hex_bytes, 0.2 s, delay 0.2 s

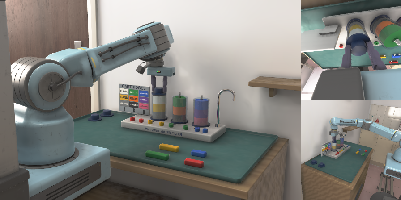R 18 288 1504, 0 100 0, 91 0 -42, 34. Base. Camera 445, 0 22 98, 100 0 0

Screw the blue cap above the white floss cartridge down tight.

83F80A8017FC800B319A0800800800
